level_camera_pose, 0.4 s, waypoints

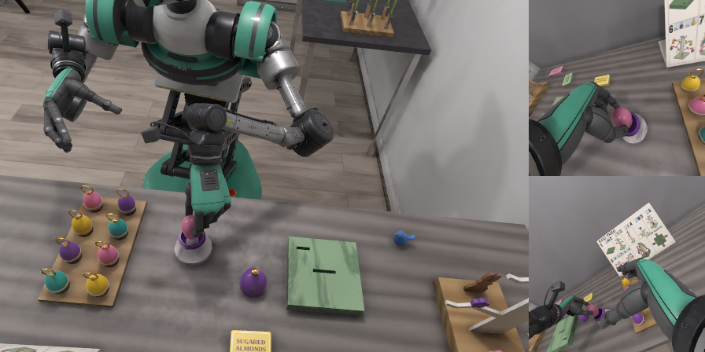R -298 500 516, 78 33 -53, -56 -2 -83, 96, tips 15 -12 123, 21 106 124, 4 106 125, -13 107 122, -28 104 102. L -92 631 378, -24 97 -9, -37 0 93, 23, tips 15 -18 124, 15 -68 125, 7 -45 63, -10 -43 56, -22 -42 51. Camera 750, 7 77 63, 100 -9 0
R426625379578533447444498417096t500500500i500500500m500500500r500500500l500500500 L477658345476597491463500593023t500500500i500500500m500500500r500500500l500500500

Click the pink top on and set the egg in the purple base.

L476665344475596491464499593007t500489499i501510498r500501500l501501501
